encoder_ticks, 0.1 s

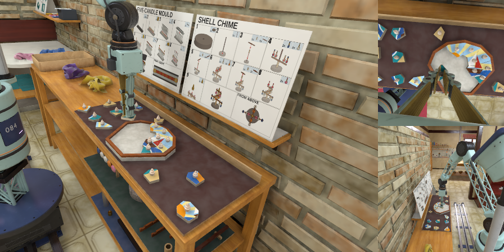R joints 4 31 116 1 33 -46, 695 -48 115, 0 1 -100, 66 -75 -1, 15. Torso joints 22. Base. Camera 975 -872 522, -4 88 -48, 99 8 7
2098,2403,3366,2058,2425,1520,15,22,0,0,2048

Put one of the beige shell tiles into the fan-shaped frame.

2111,2408,3353,2046,2429,1312,0,22,0,0,2048
